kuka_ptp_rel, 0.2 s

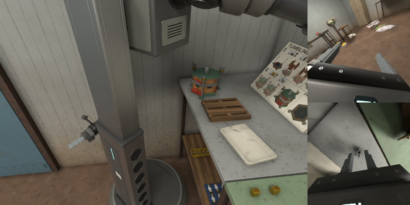R joints 64 57 -122 35 -41 31 -31, 410 -727 893, 0 0 -100, -88 -47 0, 34. L joints -4 -4 138 17 57 40 -160, -285 220 747, -99 -1 -14, 8 77 -63, 110. Torso joints 931. Base. Camera -399 -533 1422, 57 59 -57, 70 -71 -5

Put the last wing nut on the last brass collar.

R: PTP_REL {A1 -0.91, A2 -0.65, A3 -0.04, A4 -1.23, A5 0.62, A6 0.70, A7 0.22}
L: PTP_REL {A1 0.01, A2 0.00, A3 -0.06, A4 0.00, A5 0.07, A6 -0.04, A7 0.05}
